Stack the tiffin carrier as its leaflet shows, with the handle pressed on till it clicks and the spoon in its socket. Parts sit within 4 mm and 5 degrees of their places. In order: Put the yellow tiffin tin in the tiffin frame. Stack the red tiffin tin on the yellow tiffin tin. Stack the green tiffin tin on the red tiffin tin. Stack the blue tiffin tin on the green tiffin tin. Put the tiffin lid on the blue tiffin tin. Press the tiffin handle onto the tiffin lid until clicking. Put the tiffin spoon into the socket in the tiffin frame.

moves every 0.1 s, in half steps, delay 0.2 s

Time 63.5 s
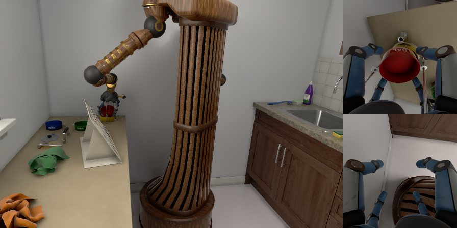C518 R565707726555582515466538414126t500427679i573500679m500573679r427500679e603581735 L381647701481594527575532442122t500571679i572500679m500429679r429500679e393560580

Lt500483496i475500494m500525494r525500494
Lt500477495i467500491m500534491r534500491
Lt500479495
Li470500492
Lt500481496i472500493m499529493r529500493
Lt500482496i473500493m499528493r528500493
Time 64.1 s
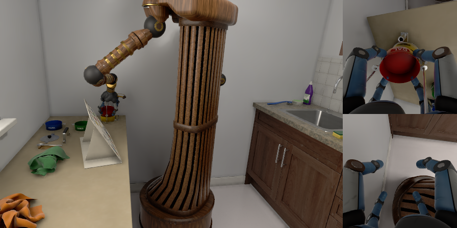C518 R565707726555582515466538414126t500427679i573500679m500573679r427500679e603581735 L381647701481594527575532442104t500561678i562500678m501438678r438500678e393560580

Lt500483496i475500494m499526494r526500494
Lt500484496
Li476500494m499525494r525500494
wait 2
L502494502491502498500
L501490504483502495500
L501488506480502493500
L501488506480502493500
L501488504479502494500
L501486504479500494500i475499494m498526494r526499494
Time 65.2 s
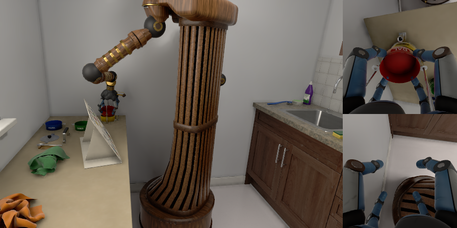C518 R565707726555582515466538414126t500427679i573500679m500573679r427500679e603581735 L381646701485597518575523438104t500561678i562500678m501438678r438500678e389558587

L503486504480500493500
L503484504483502495500
L500468502489502498500
L500452500e483476509
L502442498e484472499
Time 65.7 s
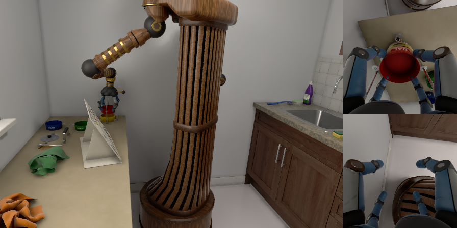C518 R565707727555582515466538414126t500427679i573500679m500573679r427500679e603581735 L381642702491600499575506434104t500561678i561500678m501438678r438500678e383553600

L502438498e486474499
L502436498e486476499
L500440498e486478501
L498454498500494498500e490484502
L496470499500490498500
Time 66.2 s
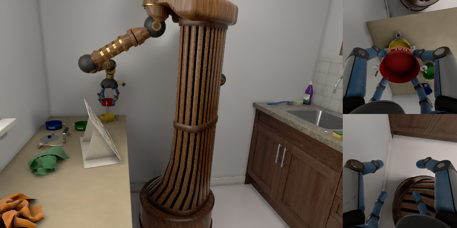C518 R565707726555582515466538414126t500427679i573500679m500573679r427500679e603581735 L381627702491600499575506434104t500561678i561500678m501438678r438500678e379547600

L494482499500486500500
L491486498500484500500
L495492497500488500500
hold
hold
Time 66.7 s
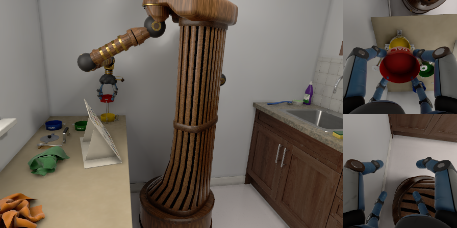C518 R565707727555582515466538414126t500427679i573500679m500573679r427500679e603581735 L379620702492600498582505443104t500561678i561500678m501438678r438500678e378545600

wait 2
L502506500498502500500
L502516500498504500500
L502522500
L502522498
L502528498
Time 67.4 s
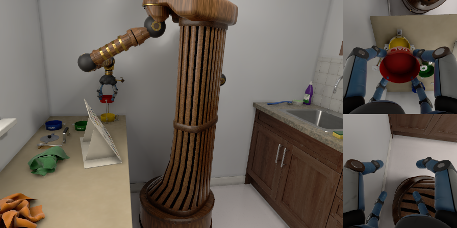C518 R565707726555582515466538414126t500427679i573500679m500573679r427500679e603581735 L379622702492600497582505442104t500561678i561500678m501438678r438500678e379546600

L502536498
L502552498e509516504
L502564500e511520506
L502566500r526498494e515524505
L502560498e515524505
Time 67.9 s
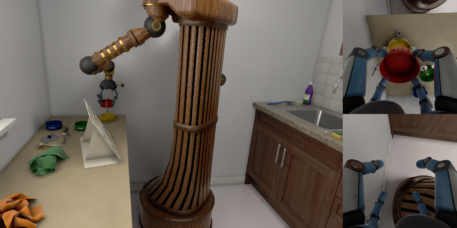C518 R565707726555582515466538414126t500427679i573500679m500573679r427500679e603581735 L379630702492600497581505442104t500561678i561500678m501438678r438500678e381550601

L502546498e513518504
L502532498e509512502
L502522500
L502518500
hold
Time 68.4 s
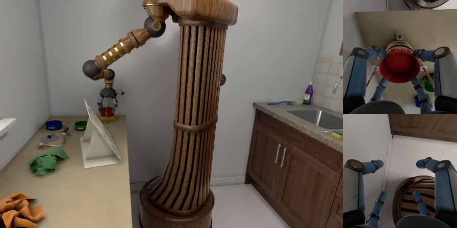C518 R565707727555582515466538414126t500427679i573500679m500573679r427500679e603581735 L379647702492600497581505442104t500561678i562500678m501438678r438500678e384555602

L502502498
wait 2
Lt500492499i488499498m499513498r513499498
L502504500t500501500i499500500m500501500r501500500
Li501500500m500499500r499500500
L500500498t500501500i502500500m500499500r499500500
L500484498t500502500i502500500m500498500r499500500
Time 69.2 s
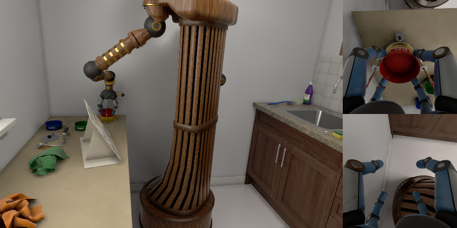C518 R565707727555582515466538414126t500427679i573500679m500573679r427500679e603581735 L379650702491600497581505442104t500562678i562500678m501437678r437500678e385556603

L502464498t500503500i503500500m500498500r498500500
L502438500t500509500i508500500m500491500r491500500
L502418498t500514500i513500500m500487500r486500500e479466494
L502404498t500516500i516500500m499484500r484500500e473458495
L500398498e475460497
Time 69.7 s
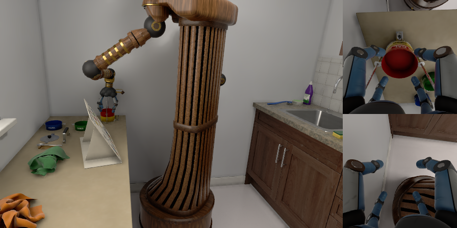C518 R565707727555582515466538414126t500427679i573500679m500573679r427500679e603581735 L379645702491600497581505442111t500565678i565500678m501434678r435500678e384554601

L502404498500506500500i507500500r494500500e477460498
L500416498500514500500m500498500e477458496
L495438495500524502500
L490460490500532502500
L483476485500534502500
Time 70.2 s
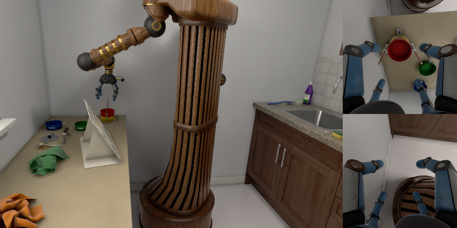C518 R565707727555582515466538414126t500427679i573500679m500573679r427500679e603581735 L379617702491600498578506438145t500582678i582500678m500418678r418500679e377543599

L474484480503536504500
L465496474501536504500
L458504469501536504500e494470458
L451514464501534504500e498472456
L446520459501534504500e501476453
